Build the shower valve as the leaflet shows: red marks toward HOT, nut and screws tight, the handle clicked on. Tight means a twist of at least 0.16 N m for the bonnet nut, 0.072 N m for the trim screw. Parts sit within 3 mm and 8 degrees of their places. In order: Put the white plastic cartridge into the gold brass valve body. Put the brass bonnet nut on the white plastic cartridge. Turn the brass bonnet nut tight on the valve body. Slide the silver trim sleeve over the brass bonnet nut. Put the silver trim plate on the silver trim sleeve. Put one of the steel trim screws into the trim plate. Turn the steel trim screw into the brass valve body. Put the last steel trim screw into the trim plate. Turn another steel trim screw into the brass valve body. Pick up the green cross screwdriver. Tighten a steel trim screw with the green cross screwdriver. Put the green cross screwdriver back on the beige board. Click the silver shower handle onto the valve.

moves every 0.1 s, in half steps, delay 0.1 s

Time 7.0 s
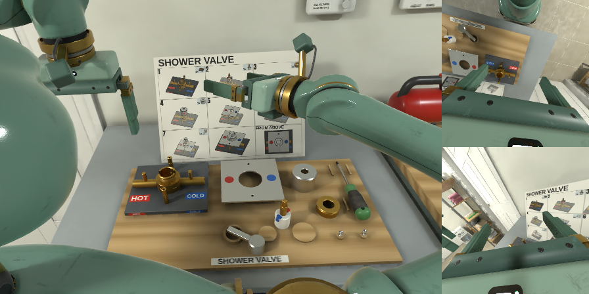C538 R498569391429518569570527566110e587571302 L443572357500600500400500498110e375531336

R515602476461492448500
R519588469471482443500
R522572461478474440500
R525560457484468442500
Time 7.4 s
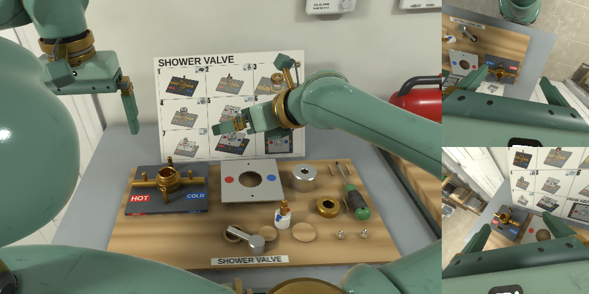C538 R501589387438555556575520563110e586571306 L443572357500600500400500498110e375531336

R528550456485464444500
R533542457485460446500
R534532458487458450500
R533524460488458456500
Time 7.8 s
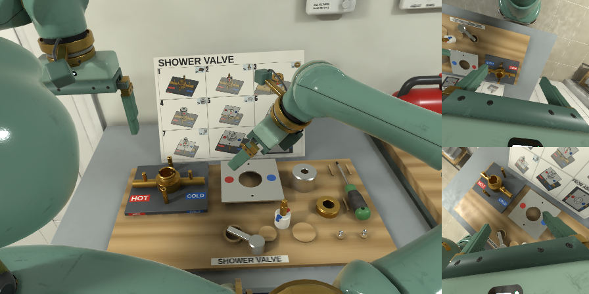C538 R507600378454582535561501579110e584569310 L443572357500600500400500498110e375531336

R533516463489458459500
R534510468489458462500e487492520 Le500498500
R533504473490460467500e487494520
R533500477492462471500e491494516
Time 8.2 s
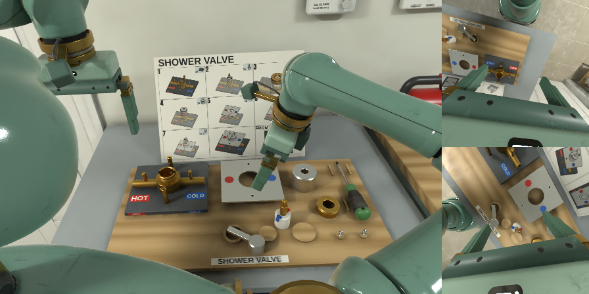C538 R515604370475596515530493595110e582566313 L443571357500600500400500498110e375531336

R530498480492464474500
R526498485493466477500
R524494488495470481500
R521494489495474484500
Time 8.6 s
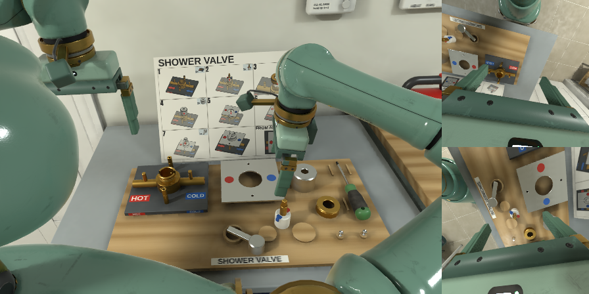C538 R520604366488599505507495600110e580565316 L443572357500600500400500498110e375531336

R517494490495478486500
R514496495496484489500
R510496497496488492500
R505496496499492494500
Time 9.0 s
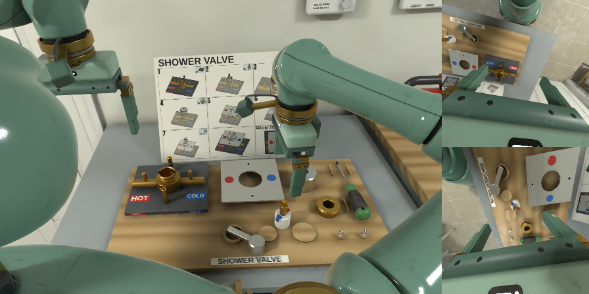C538 R524603364497600501491499600110e579563317 L443572357500600500400500498110e375531336

R502498497500496497500
R501498498
hold
hold
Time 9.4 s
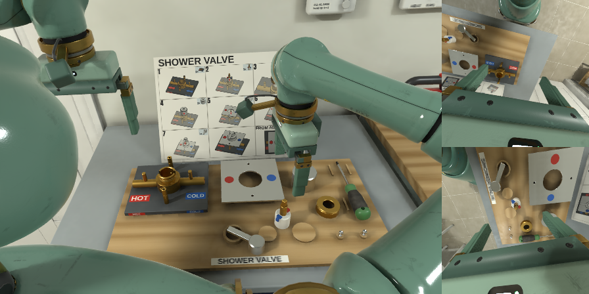C538 R525603364500600500487500599110e579563317 L443572357500600500400500498110e375531336

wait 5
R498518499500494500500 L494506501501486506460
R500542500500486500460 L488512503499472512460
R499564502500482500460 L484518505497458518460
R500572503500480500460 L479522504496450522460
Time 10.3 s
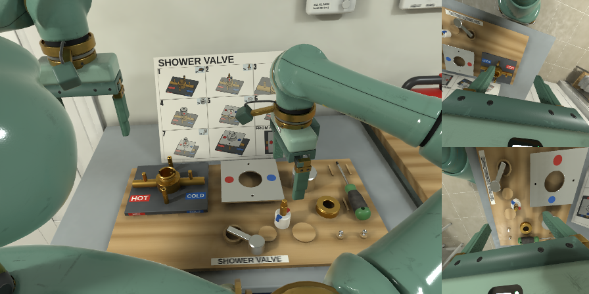C538 R525607364500600500482500598098e579565318 L441573357496600499401496489070e376530336

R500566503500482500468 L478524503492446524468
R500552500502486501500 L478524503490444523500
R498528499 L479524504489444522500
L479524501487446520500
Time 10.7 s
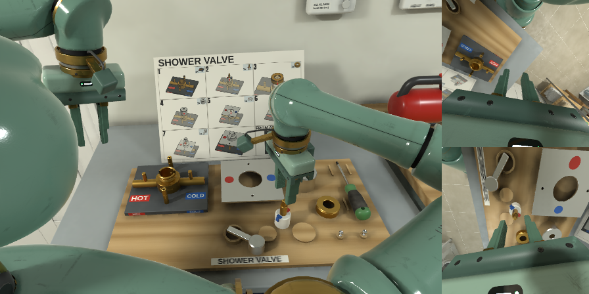C538 R525621365500600500470500595038e580572318 L437578359482598489414479453026e380530337

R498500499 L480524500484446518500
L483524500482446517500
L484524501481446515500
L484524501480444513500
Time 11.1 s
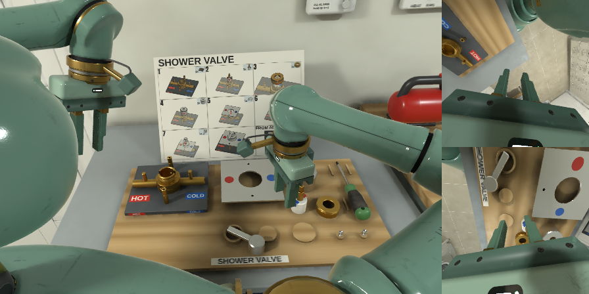C538 R525622365500600500469500595038e580573318 L433583359477593470443462427026e383533340

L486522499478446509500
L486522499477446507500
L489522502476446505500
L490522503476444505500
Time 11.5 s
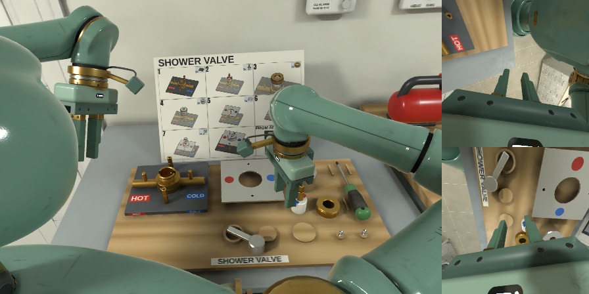C538 R525622365500600500469500595038e580573318 L430587359485586451473448419026e380541344

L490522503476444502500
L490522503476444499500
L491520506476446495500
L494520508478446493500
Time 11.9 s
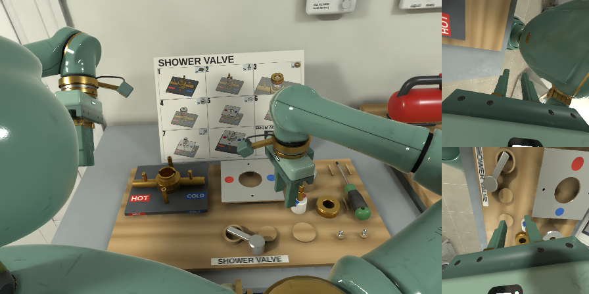C538 R525622365500600500469500595038e580573318 L428593360510574433511432427026e371552346

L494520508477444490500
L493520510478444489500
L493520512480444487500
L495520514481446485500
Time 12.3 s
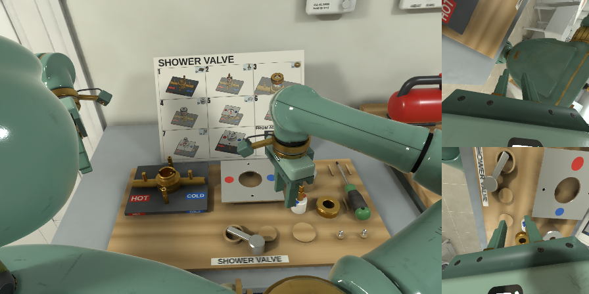C538 R525622365499600500469500595038e580573318 L427597362541561432531421448026e357565344

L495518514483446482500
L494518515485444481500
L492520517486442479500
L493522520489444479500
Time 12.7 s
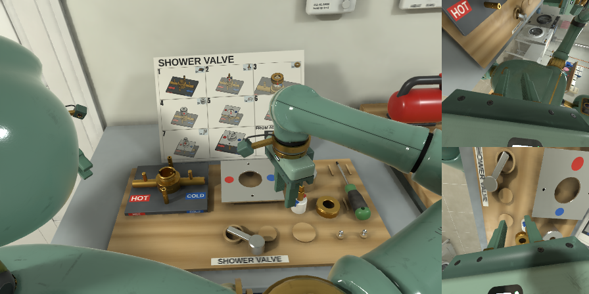C538 R525622365499600500469500595038e580573318 L426602365572546448537411473026e343577336

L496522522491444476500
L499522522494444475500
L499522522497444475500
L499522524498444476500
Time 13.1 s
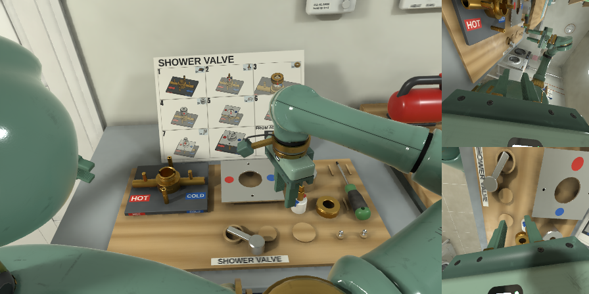C538 R525622365499600500469500595038e580573318 L425606370593530479529405493026e331587323

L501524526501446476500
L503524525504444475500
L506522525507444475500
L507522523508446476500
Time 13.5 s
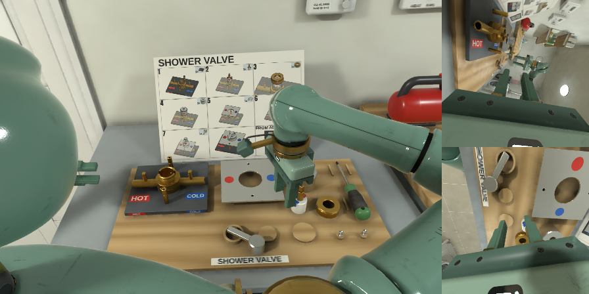C538 R525622365499600500469500595038e580573318 L425611375598513518513401502026e325595311

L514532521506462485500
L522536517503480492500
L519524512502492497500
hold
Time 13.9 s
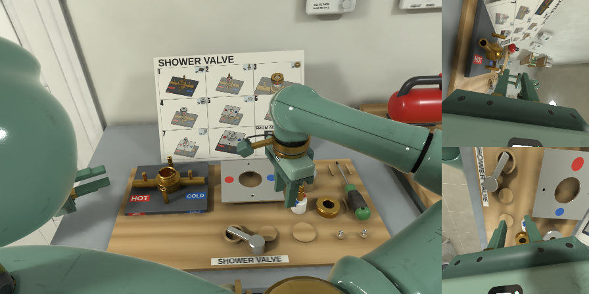C538 R525622365500600500469500595038e580573318 L427617380590501543501400501026e327608306

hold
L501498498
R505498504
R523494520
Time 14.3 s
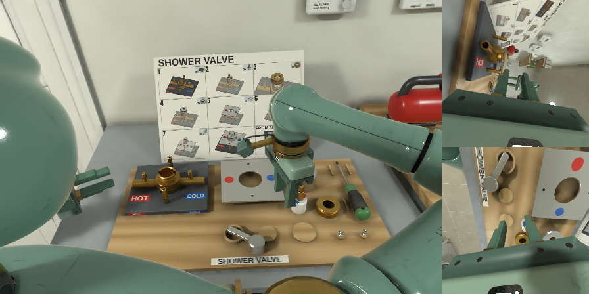C538 R525622365500600500469500595038e580573318 L429619381589500545500400500026e328610306

R544490538
R553496545500500497500
R550506543
R531506529
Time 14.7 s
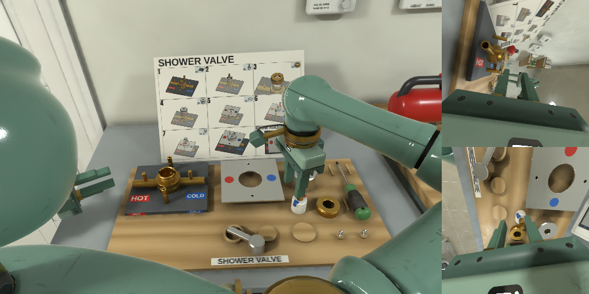C538 R532621371500600500469500595038e580573317 L429619381589500545500400500026e328610306

hold
hold
hold
R501516498
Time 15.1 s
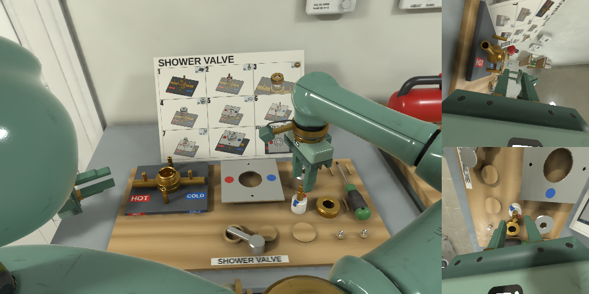C538 R536622375501600500469500595038e580574318 L429619381589500545500400500026e328610306

R501532498
R498544499499502502500
R498546499
R500536500
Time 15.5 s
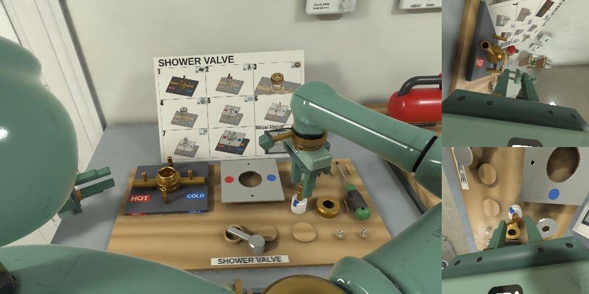C538 R536628375500600500470500595038e580576318 L429619381589500545500400500026e328610306

R501524498
hold
hold
hold
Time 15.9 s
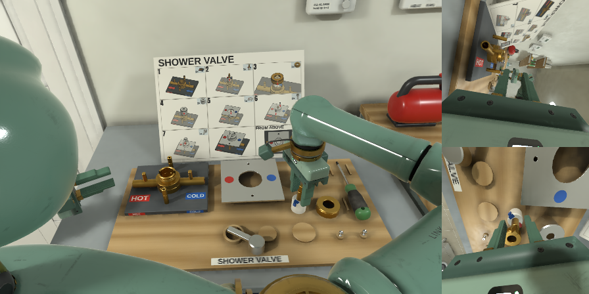C538 R536633375500600499470501595038e580579318 L429619381589500545500400500026e328610306

R498500499502500501462
hold
R500498500500500500500
R500498500
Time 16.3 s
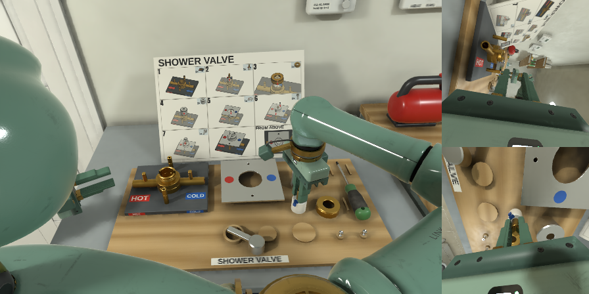C538 R536633375500600500470500595015e580579317 L429619381589500545500400500026e328610306

hold
hold
R496474499
R489450502500496500500
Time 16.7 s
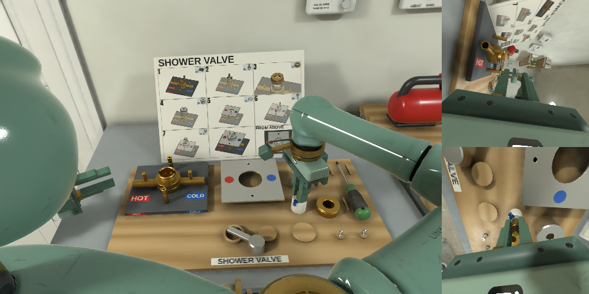C538 R536633375500600500470500595015e580579318 L429619381589500545500400500026e328610306

R470444507501474498500
R448452513500450500500
R434466518498438499500
R428476518498436499500
